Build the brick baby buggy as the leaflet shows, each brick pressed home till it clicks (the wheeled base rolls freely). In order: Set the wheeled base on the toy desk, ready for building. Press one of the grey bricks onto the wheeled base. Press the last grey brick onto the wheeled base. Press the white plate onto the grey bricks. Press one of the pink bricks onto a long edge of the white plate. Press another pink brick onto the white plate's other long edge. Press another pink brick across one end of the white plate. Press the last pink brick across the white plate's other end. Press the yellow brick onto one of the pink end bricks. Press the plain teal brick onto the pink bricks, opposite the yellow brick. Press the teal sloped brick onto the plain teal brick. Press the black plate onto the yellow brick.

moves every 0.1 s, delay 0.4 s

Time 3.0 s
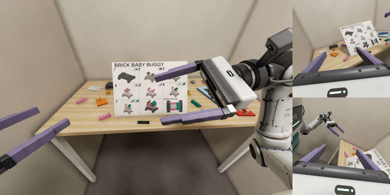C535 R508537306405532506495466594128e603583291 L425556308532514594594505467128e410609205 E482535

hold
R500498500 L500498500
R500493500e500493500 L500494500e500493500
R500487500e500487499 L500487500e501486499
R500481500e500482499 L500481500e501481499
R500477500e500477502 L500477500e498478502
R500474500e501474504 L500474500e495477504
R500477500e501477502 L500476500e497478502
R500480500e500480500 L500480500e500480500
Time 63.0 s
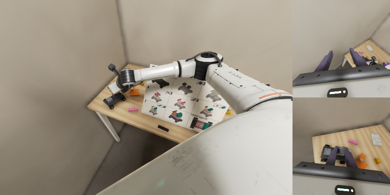C549 R450613367452573549571500570030e555549332 L408514302462567564576483562072e396479195 E473549

R499508501
R499515501
R500514500
R500509500
hold
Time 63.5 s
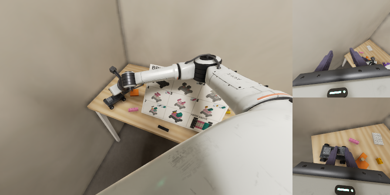C549 R450616367452573549571500570030e556551331 L408514302462567564577483562072e396479195 E473549

R500501500
hold
hold
hold
R500500501
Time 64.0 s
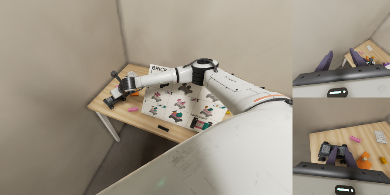C549 R450622368452573549571500570030e555554331 L408514302462567564577483562072e396479195 E473549

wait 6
R500501500
R500502500
R500503500
R500504500
R500505500499500499500
R502508500
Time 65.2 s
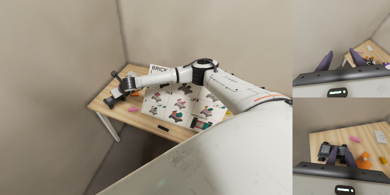C549 R450622368452573549571500570030e555554331 L408514302462567564577483562072e396479195 E473549

R503513500498500498500
R504517499
R504517499498501497500
R504519499497501497500
hold
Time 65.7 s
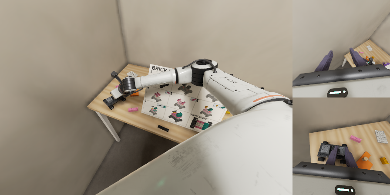C549 R449623368452573548571500570030e554555331 L408514302462567564577483562072e396479195 E473549

hold
R504514500
R503510500499501498500e498499500
R502507500499500499500
R501504500
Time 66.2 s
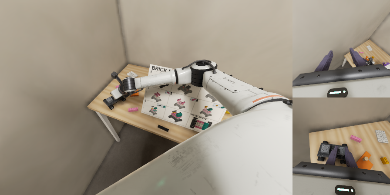C549 R449624368452573548571500570030e554556331 L408514302462566565577483562072e395479196 E473549

R501503500500500499500
hold
hold
hold
hold
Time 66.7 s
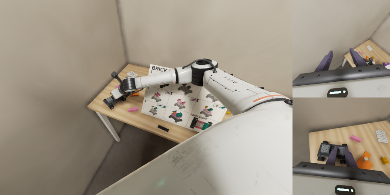C549 R449624368452573548571500571030e554555331 L408514302462567564577483562072e396479195 E473549

R500502500
R500500500500500500510
hold
hold
hold
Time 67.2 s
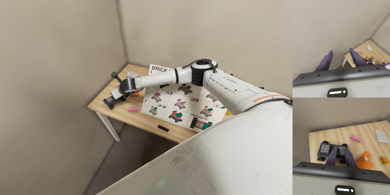C549 R449624368452573548571500571030e554555330 L408514302462567564576483562072e396479195 E473549

R500498500
R500490500
R501479500
R507469500
R514463499500498499500e517478504
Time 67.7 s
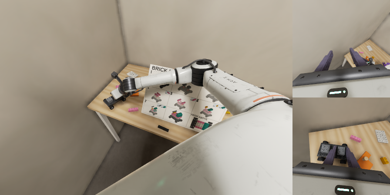C549 R450624368452573548571500571040e554555330 L408514302462567564577483562072e396479195 E473549

R521461498e525474503
R526461498499498499500
R529462497499498499500
R531463497499498499500
R531464497499498499500
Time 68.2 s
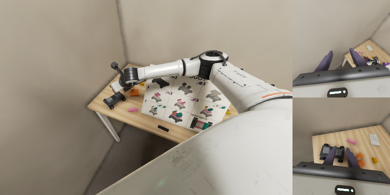C549 R454608368452573548570499572040e559548332 L408514302462567564577483562072e396479195 E473549

R532463498499498499500
R532464497499498499500
R532464497499498499500e532482487
R532465497499498499500
R532464497499498499500
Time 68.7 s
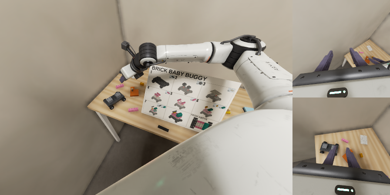C549 R470588366451575545567500574040e577536330 L408514302462567564577483562072e396479195 E473549

R532465498499498499500
R531467498499498499500
R525473498499498499500
R518480498499498499500
R509490499
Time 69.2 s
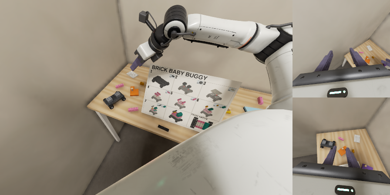C549 R488566364450576542564500577040e594527323 L408513302462567564577483562072e396479195 E473549

R503497500
hold
hold
hold
B500500496
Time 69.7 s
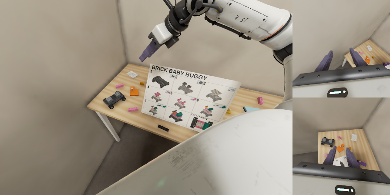C549 R499555363450577540562500579040e602525317 L408513302462567564577483562072e396479195 E473549

B500500489
B500500481
B500500473
L501500501 B500500465
R501500500 B500500458
B500500452
B500500446
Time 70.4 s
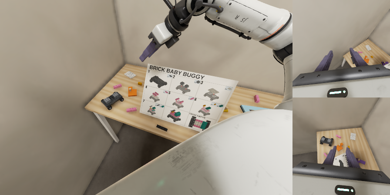C549 R499555363450577540562500579040e602525317 L408513302462567564577483562072e396479195 E473549

B500500440
B500500435
R501500500 L501500501 B500500431
B500500427
B500500424
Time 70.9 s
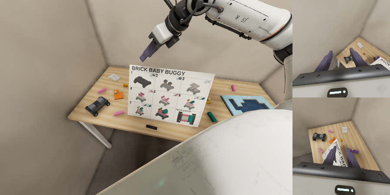C549 R499555363450577540562500579040e602525317 L408513303462567564576483562072e396479195 E473549

B500500421
B500500419
B500500419
B500500419
B500500419
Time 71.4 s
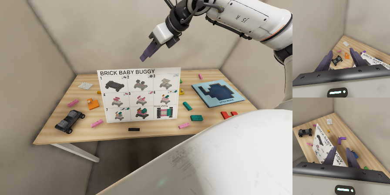C549 R499555363450577540562500579040e602525317 L409513303462567564576483562072e396478195 E473549

B500500420
B500500423
B500500426
B500500430
B500500434
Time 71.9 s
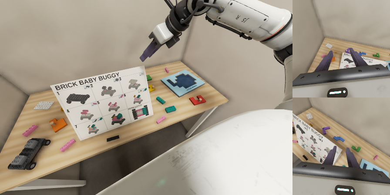C549 R499555363450577540562500579040e602525317 L409513303462567564576483562072e396478195 E473549

B500500439
B500500445
B500500451
R499500500 L499500499 B500500457
B500500464
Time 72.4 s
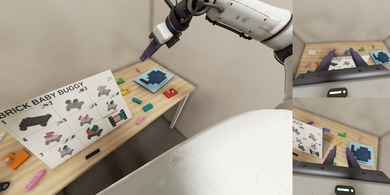C549 R499555363450577540562500579040e602525317 L409513303462567564576483562072e396478195 E473549

B500500471
B500500479
R499501500 B500500487
L499500499 B500500494
R499500500
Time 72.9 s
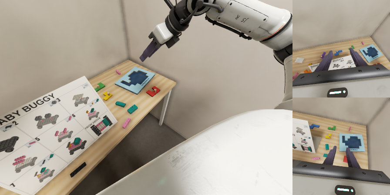C549 R499555363450577540562500579040e602525317 L408513303462567564576483562072e396479195 E473549

hold
hold
hold
E505500
E521500
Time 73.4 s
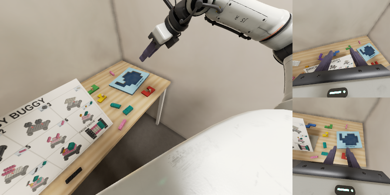C549 R498555363450577540562500579040e602525317 L408513302462567564576483562072e396479195 E473549

E548499
E579498
E608497
E631497
E648497
E657497
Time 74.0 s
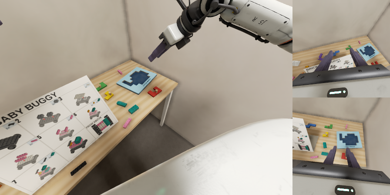C549 R514555362455577545571500571040e611525304 L417513313470567568583483552072e392479208 E480549

E658497
E650497
E634497
E611497
E582498
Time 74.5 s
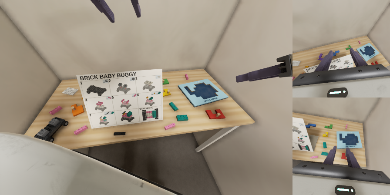C548 R599556317498577564600500503040e631526209 L495513348525567570597483481072e405479288 E523548

E549499
hold
hold
hold
hold
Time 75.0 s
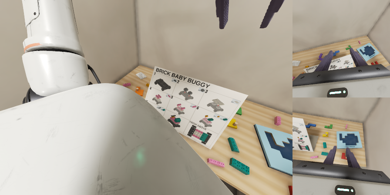C547 R631556241537577552582500442040e590526135 L566514328562567541566483427072e457479334 E560547

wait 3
Le506506507
Le512514515
Le515517516
Le515517515
Le516516514
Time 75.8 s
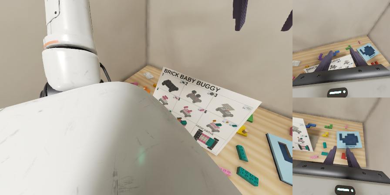C547 R631556234540577550579500438040e585526130 L570514324564567538562483424072e463479336 E563547

Le516517513
Le517517511
Le517517510
Le516515508
hold
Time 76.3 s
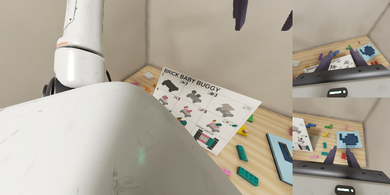C547 R631556234540577550579500438040e585526131 L570514324564567538562483424072e470488344 E563547

hold
hold
hold
L500500504500499500500
L499499512501497499500
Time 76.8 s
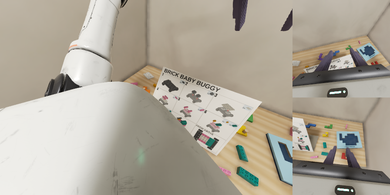C547 R631556234540577550579500438040e585526130 L570514324564567538562483424072e478496349 E563547

L498497523502493499500
L496496534502490498500e488499501
L494495545502488497500e482499501
L489494555503485497500e479499500
L483495562504483497500e477499500
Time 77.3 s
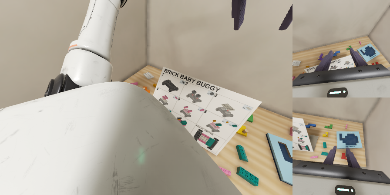C547 R631556234540577550579500438040e585526131 L570513327564566539564483425072e477496349 E563547

L478496567504482497500e475502501
L472497570503481497500e474503500
L466500570503481497500e474505500
L461503568503481497500e475508501
L459506564503482498500e477509501
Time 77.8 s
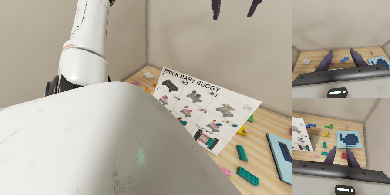C547 R631556234540577550579500438040e585526131 L565511353554561558580483442072e467495350 E563547

L459509557502483499500e480509500
L461511549502485500500e483509500
L465511541501488500500e485509500
L471511532501490500500e488508501
L478509523501492500500e492506501
